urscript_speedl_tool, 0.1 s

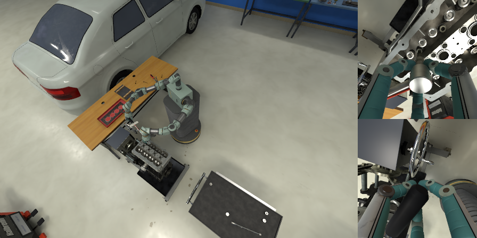R -749 1567 913, -19 97 -14, 74 24 63, 5, tips 0 -10 146, 9 5 147, -9 5 147. L -481 1546 601, -10 99 -13, 63 -4 -77, 15, tips 0 21 146, 12 -5 145, -12 -5 145. Base. Camera 2515, -7 87 49, 100 9 0

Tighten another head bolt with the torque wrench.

speedl(in_tool([-0.004, -0.001, 0.020, 0.00, 0.00, 0.00]), a=5) # right
rq_move(255) # right
set_thumb([0.000, 0.000, 0.000]) # right
set_index([0.000, 0.000, 0.000]) # right
set_middle([0.000, 0.000, 0.000]) # right
speedl(in_tool([-0.002, 0.000, 0.021, 0.00, 0.00, 0.00]), a=5) # left
rq_move(209) # left
set_thumb([0.000, 0.000, 0.000]) # left
set_index([0.000, 0.000, 0.000]) # left
set_middle([0.000, 0.000, 0.000]) # left
set_base([0.000, 0.000, 0.00])
